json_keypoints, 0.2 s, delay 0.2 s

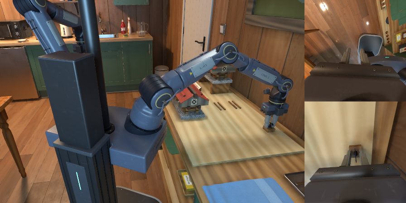R 391 -690 43, 0 0 -100, 50 -87 0, 25. L 316 326 283, 0 0 -100, 0 -100 0, 29. Base. Camera -627 -457 610, 83 33 -44, 36 -93 -1
{"right": {"points": [390.4, -690.1, 163.3, 379.3, -670.1, 43.3, 401.8, -709.2, 43.2]}, "left": {"points": [316.0, 326.0, 403.3, 316.1, 301.6, 283.2, 316.2, 350.6, 283.3]}, "base": [0.0, 0.0, 0.000]}

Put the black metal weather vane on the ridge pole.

{"right": {"points": [390.5, -690.0, 164.3, 385.6, -680.9, 44.3, 395.6, -698.4, 44.3]}, "left": {"points": [316.1, 325.9, 403.3, 316.2, 301.4, 283.3, 316.3, 350.4, 283.3]}, "base": [-0.1, 0.1, -0.001]}
